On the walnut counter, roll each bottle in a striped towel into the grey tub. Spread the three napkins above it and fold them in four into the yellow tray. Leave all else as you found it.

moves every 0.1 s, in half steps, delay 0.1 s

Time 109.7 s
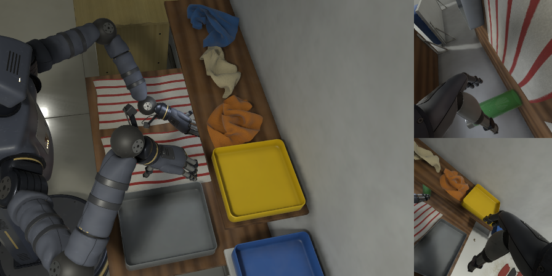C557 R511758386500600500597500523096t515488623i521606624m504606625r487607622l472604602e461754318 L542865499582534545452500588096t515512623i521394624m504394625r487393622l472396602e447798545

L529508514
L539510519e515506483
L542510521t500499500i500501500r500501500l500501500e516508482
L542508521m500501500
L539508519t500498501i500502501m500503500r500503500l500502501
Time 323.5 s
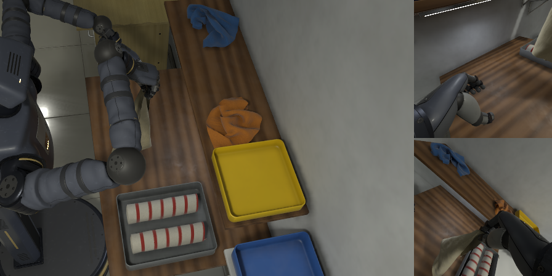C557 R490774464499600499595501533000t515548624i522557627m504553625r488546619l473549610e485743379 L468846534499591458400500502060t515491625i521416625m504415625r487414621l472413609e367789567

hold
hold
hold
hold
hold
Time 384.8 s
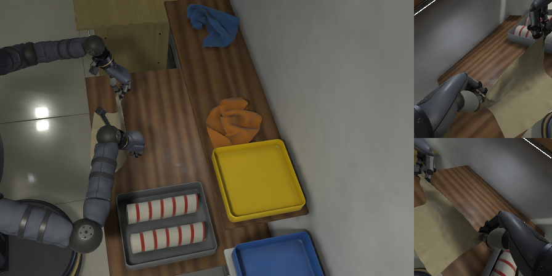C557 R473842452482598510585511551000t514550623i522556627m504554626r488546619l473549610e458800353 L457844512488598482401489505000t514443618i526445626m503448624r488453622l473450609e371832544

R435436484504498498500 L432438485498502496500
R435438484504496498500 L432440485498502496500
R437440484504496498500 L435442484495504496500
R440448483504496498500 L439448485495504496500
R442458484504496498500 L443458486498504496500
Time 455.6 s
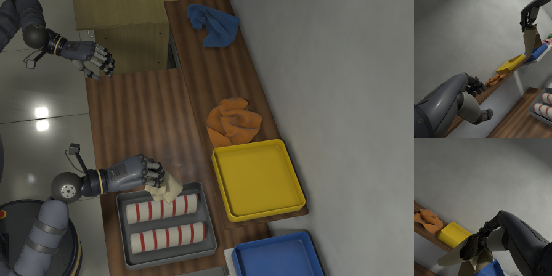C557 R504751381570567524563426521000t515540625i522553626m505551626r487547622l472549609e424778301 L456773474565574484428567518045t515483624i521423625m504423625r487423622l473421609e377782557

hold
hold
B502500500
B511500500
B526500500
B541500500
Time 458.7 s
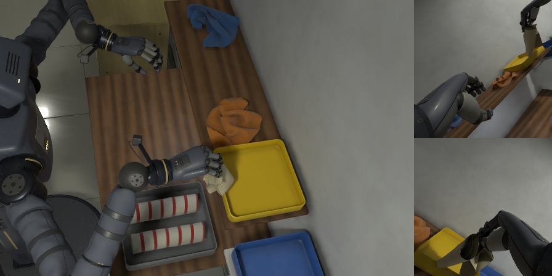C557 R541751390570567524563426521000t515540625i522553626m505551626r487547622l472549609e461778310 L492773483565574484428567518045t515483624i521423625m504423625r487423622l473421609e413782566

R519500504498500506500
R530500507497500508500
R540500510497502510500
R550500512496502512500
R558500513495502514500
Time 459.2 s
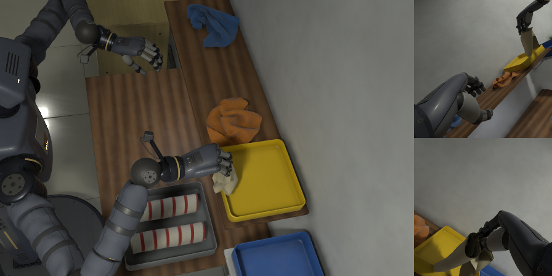C557 R548751392566572522568431523000t515540625i522553626m505551626r487547622l472549609e466777314 L492773483565574484428567518045t515483624i521423625m504423625r487423622l473421609e413782566

R562502514495502514500
R564502515495502514500
R562500514495500514500
R560502512495500516500e534474548
R558504513495502516500
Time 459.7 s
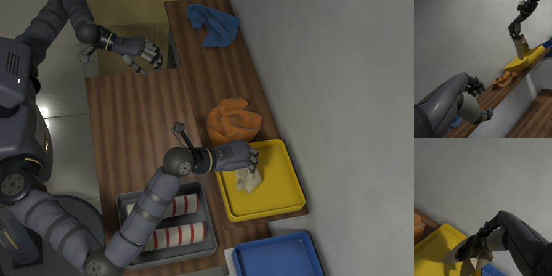C557 R565752395554582518578443526000t515540625i522553626m505551626r487547622l472549609e478771328 L492773483565574484428567518045t515483624i521423625m504423625r487423622l473421609e413782566

R555506513495502514500
R554508515495502514500
R552510514495502514500
R550510512495502514500
R547508510497502515500
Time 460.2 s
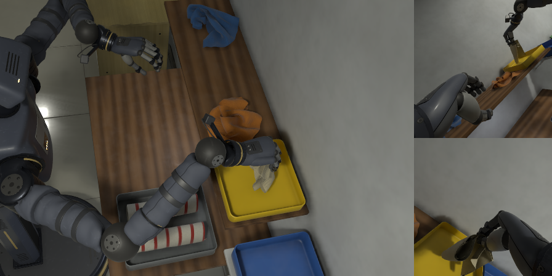C557 R578754399543589514585455527000t515541625i522553626m505551626r487547622l472549609e485767340 L492773483565574484428567518045t515483624i521423625m504423625r487423622l473421609e413782566

R542506511496502512500
R534506511496502509500
R527506507497502508500
R518502503498500506500
R510500500
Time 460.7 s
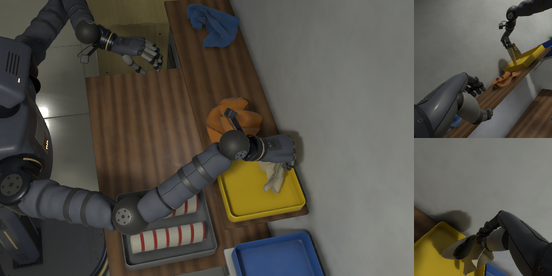C557 R587757401534594510590465527000t515541625i522553626m505551626r487547622l472549609e490762355 L492773483565574484428567518045t515483624i521423625m504423625r487423622l473421609e413782566

R504500501
R501500498500502500500
hold
hold
R499500502
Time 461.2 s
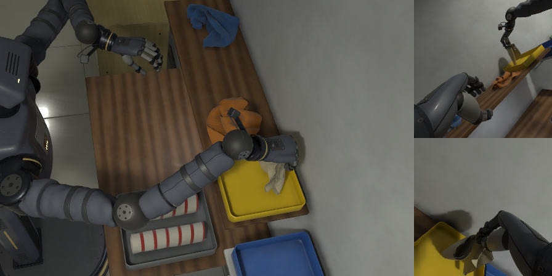C557 R588757401533594510590466527000t515541625i522553626m505551626r487547622l472549609e490761358 L492773483565574484428567518045t515483624i521423625m504423625r487423622l473421609e413782566

hold
hold
hold
hold
hold
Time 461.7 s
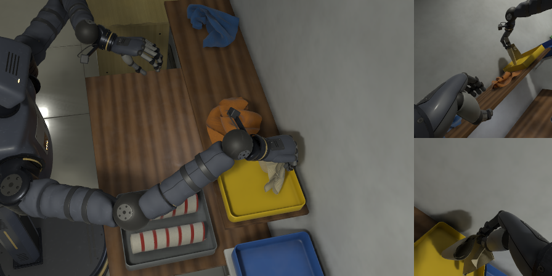C557 R588757401533594510590466527000t515541625i522553626m505551626r487547622l472549609e490761357 L492773483565574484428567518045t515483624i521423625m504423625r487423622l473421609e413782566

hold
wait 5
R502500501
R504502501
R509504502
R512506501
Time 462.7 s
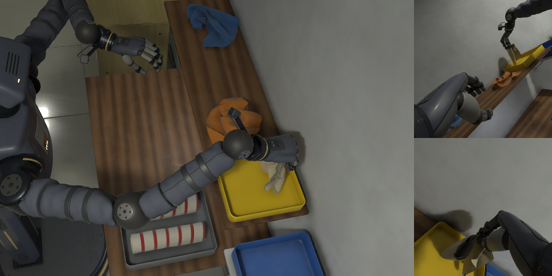C557 R589757401533594510590466527000t515541625i522553626m505551626r487547622l472549609e491761359 L492773483565574484428567518045t515483624i521423625m504423625r487423622l473421609e413782566

R515510503
R518512503
R516514502500502500500
R512516501
R506518499501502498500
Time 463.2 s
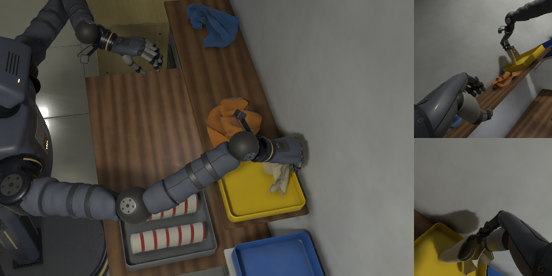C557 R593760402533594510590466526000t515541625i522553626m505551626r487547622l472549609e491762362 L492773483565574484428567518045t515483624i521423625m504423625r487423622l473421609e413782566

R497518498
R489518494500500497500
R484520495500500497500e492516460
R479520495502500497500
R476520495502500497500
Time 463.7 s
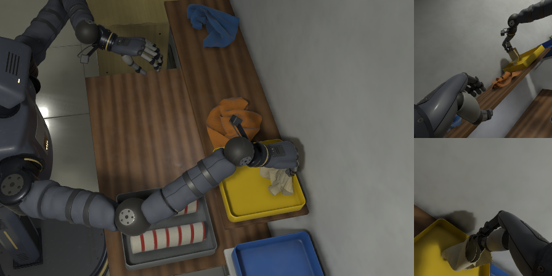C557 R590766401535593510589463525000t515541625i522553626m505551626r487547622l472549609e491767353 L492773483565574484428567518045t515483624i521423625m504423625r487423622l473421609e413782566

R476522495
R476522495500500497500
R478522493501500496500
R478522493
R478522493502502497500
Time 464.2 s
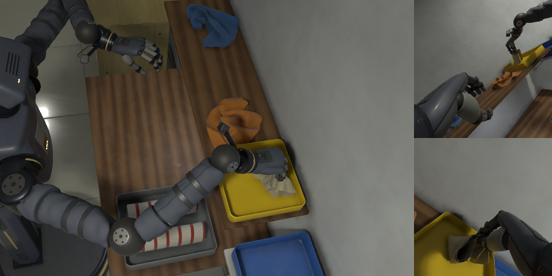C557 R585772399538592511588460525000t515541625i522553626m505551626r487547622l472549609e488772343 L492773483565574484428567518045t515483624i521423625m504423625r487423622l473421609e413782566

R478520496
R478522496501500498500
R479520495500500497500
R479522495501500496500
R479522495
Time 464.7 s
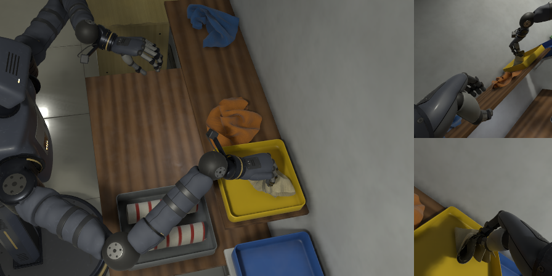C557 R579777398542590511587457524000t515541625i522553626m505551626r487547622l472549609e485777336 L492773483565574484428567518045t515483624i521423625m504423625r487423622l473421609e413782566

R481520496501502498500
R482520497501502498500
R484522495501502498500
R484520495500500497500e487504480
R484522495500500497500
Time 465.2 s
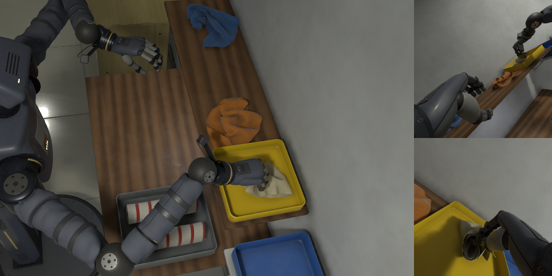C557 R574783397544589511586455522000t515541625i522553626m505551626r487547622l472549609e481780330 L492773483565574484428567518045t515483624i521423625m504423625r487423622l473421609e413782566

R484520495
R485520497501502498500
R487518498
R490514497
R491512498
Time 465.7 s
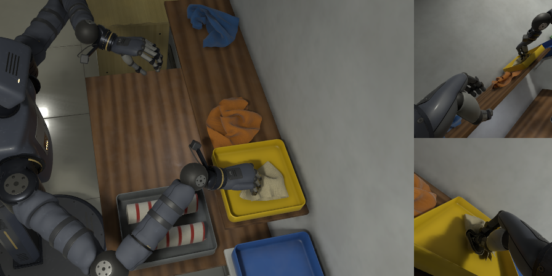C557 R571788396545588511586453521000t515541625i522553626m505551626r487547622l472549609e479782326 L492773483565574484428567518045t515483624i521423625m504423625r487423622l473421609e413782566

R493508500500500500500
R496506499
hold
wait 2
R503500500t503531485i497481492m499490495
R504496501t502526489i497484494m499492496
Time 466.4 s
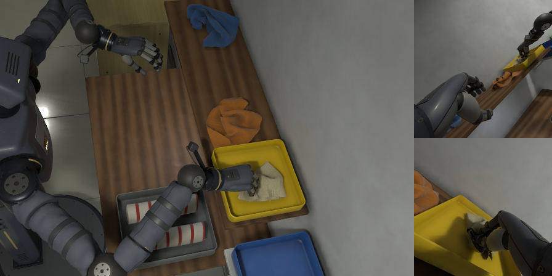C557 R570789396546588511586453521000t515541625i522553626m505551626r487547622l472549609e478783326 L492773483565574484428567518045t515483624i521423625m504423625r487423622l473421609e413782566

R506492502t502522491i498486494m500493496
R508488503t502520493i499487495m501494497
R510482507499500502500t502518493i500488495
R513476510500500503500t502516494i499489496
R516474509500500503500t502515495m501495497
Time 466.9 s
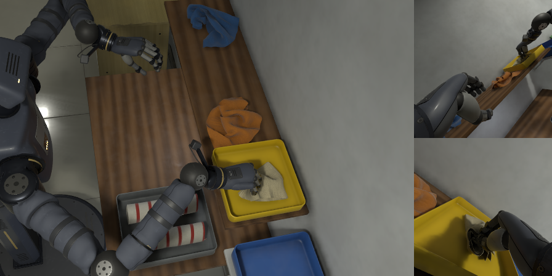C557 R572786397545589511586454522000t515540625i522554626m504551626r487547622l472549609e480781329 L492773483565574484428567518045t515483624i521423625m504423625r487423622l473421609e413782566

R518472509498500503500t501514495
R517472510498500503500i498490497m500495498
R519472511499500504500t501513496
R519472511499502504500
R518474513499502504500
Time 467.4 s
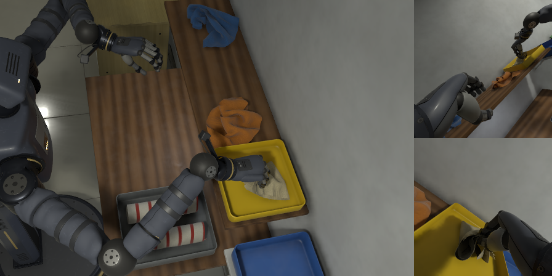C557 R577779399541591510588458522000t514539625i521552626m503551626r487547622l472549609e485777336 L492773483565574484428567518045t515483624i521423625m504423625r487423622l473421609e413782566

R517474515498500506500
R518474516498500506500
R519476514498500506500t501513496
R516480512498500506500
R513482510499500504500
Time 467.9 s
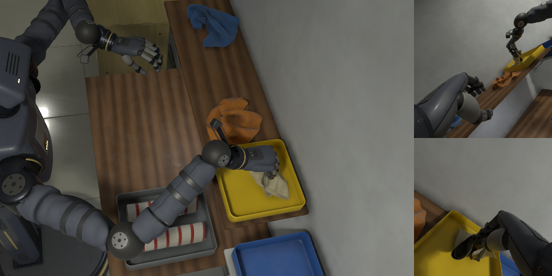C557 R581772403536593509590463522000t514539625i521553626m503551626r487547622l472549609e489771346 L492773483565574484428567518045t515483624i521423625m504423625r487423622l473421609e413782566

R510484507500500503500
R506490505499500502500
R503494502
R502498501
hold
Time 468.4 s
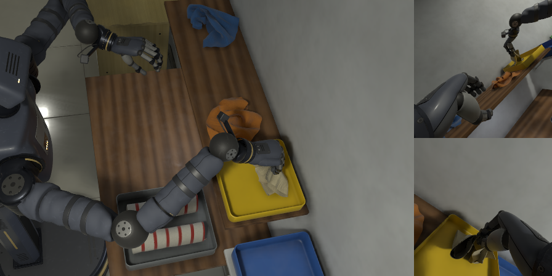C557 R583769405534594508591465522000t514539625i521552626m503551626r487547622l472549609e490769349 L492773483565574484428567518045t515483624i521423625m504423625r487423622l473421609e413782566

hold
hold
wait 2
R502498501500500503500
R503494500
R506490499
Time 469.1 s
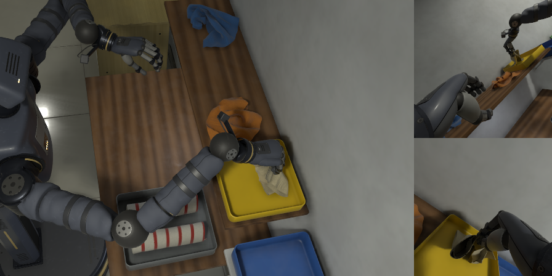C557 R584769405533594508591466522000t514539625i521552626m503551626r487547622l472549609e490769350 L492773483565574484428567518045t515483624i521423625m504423625r487423622l473421609e413782566

R508486499
R513480500499500502500
R516476499
R518476499500500503500
R518474499499500504500
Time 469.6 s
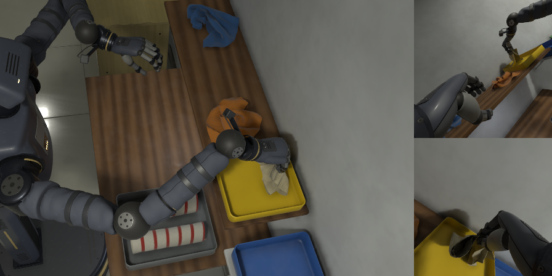C557 R586765404532595508592467522000t514539625i521552626m503551626r487547622l472549609e491766355 L492773483565574484428567518045t515483624i521423625m504423625r487423622l473421609e413782566

R520472497498500506500
R521472495498500506500
R522472497499500504500
R517476497499500504500
R511482498498502503500
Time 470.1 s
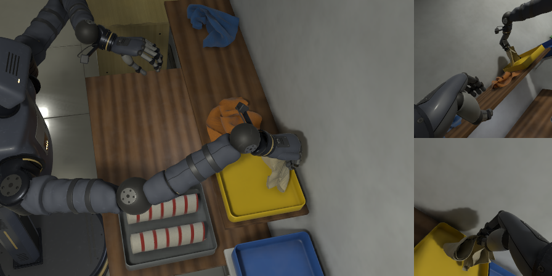C557 R592758404526596507593473523000t514539625i521552626m503551626r487547622l472549609e491756373 L492773483565574484428567518045t515483624i521423625m504423625r487423622l473421609e413782566

R507490498498502503500
hold
hold
hold
hold
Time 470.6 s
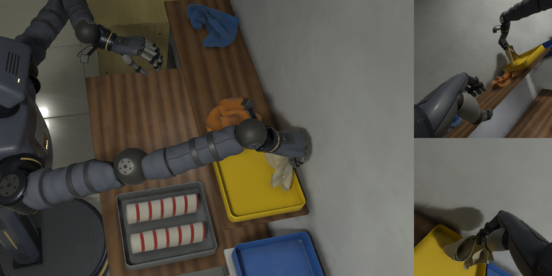C557 R593756404525597506594475523000t514539625i521552626m503551626r487547622l472549609e489751383 L492773484565574484428567518045t515483624i521423625m504423625r487423622l473421609e413782566

hold
hold
hold
hold
hold
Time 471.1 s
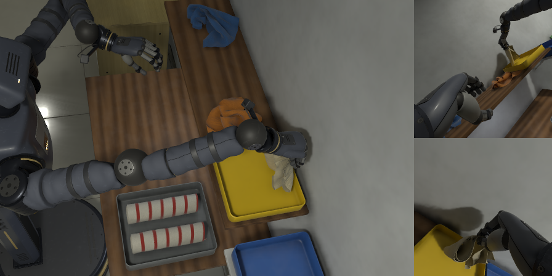C557 R593756403525597506594475523000t514539625i521552626m503551626r487547622l472549609e489751383 L492773483565574484428567518045t515483624i521423625m504423625r487423622l473421609e413782566

hold
hold
hold
hold
hold
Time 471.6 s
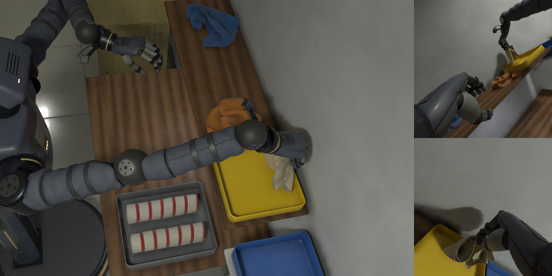C557 R593756403525597506594475523000t514539625i521552626m503551626r487547622l472549609e489751383 L492773483565574484428567518045t515483624i521423625m504423625r487423622l473421609e413782566

hold
hold
hold
hold
hold
